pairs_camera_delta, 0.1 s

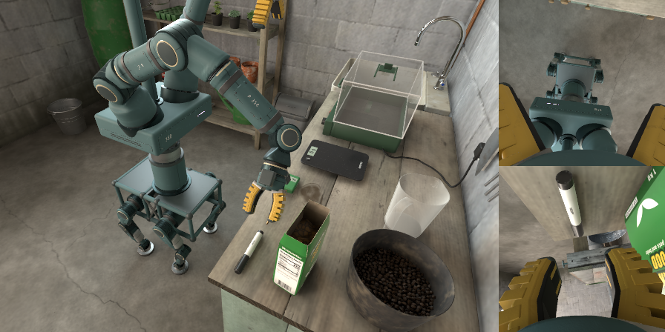R 30 117 696, -30 95 -4, 90 27 -34, 42. L 54 -398 779, -3 77 64, -45 56 -70, 87. Camera 635, 3 -77 -64

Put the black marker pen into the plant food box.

R: position x=-2 y=+9 z=+11 rotation rx=-2.4 ry=-2.5 rz=+2.9 grip=-1 | L: position x=+0 y=+0 z=+0 grip=+1
